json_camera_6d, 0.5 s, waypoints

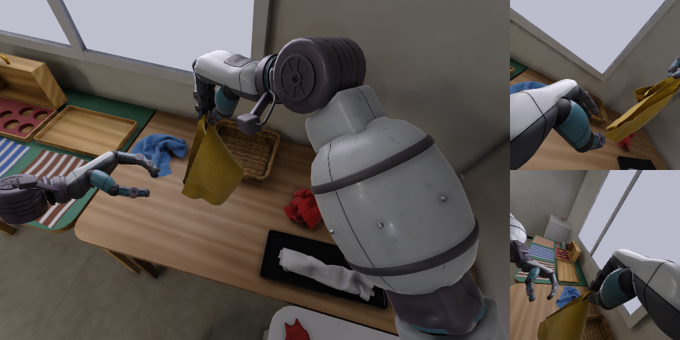R -90 -112 484, -36 37 86, -62 -78 8, 0, tips 19 49 154, 30 63 155, 5 59 154. L -278 28 641, 91 32 26, -12 81 -58, 44, tips 21 -26 154, 30 -90 155, 6 -90 155. Base. Camera 777, 7 -58 -81
{"right": {"position": [-0.090, -0.112, 0.484], "rotation": [-0.699, 0.504, -0.508, -0.619, -0.782, 0.076], "gripper": 0.000, "thumb": [0.019, 0.049, 0.154], "index": [0.030, 0.063, 0.155], "middle": [0.005, 0.059, 0.154]}, "left": {"position": [-0.278, 0.028, 0.641], "rotation": [0.393, -0.497, -0.773, -0.116, 0.808, -0.578], "gripper": 0.044, "thumb": [0.021, -0.026, 0.154], "index": [0.030, -0.090, 0.155], "middle": [0.006, -0.090, 0.155]}, "base": [0.000, 0.000, 0.000]}

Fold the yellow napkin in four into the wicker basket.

{"right": {"position": [-0.090, -0.116, 0.486], "rotation": [-0.642, 0.549, -0.535, -0.670, -0.741, 0.044], "gripper": 0.000, "thumb": [0.023, 0.065, 0.148], "index": [0.029, 0.051, 0.150], "middle": [0.006, 0.056, 0.152]}, "left": {"position": [-0.276, 0.029, 0.643], "rotation": [0.389, -0.497, -0.776, -0.117, 0.809, -0.576], "gripper": 0.044, "thumb": [0.022, -0.026, 0.154], "index": [0.030, -0.090, 0.155], "middle": [0.006, -0.090, 0.155]}, "base": [0.000, 0.000, 0.000]}
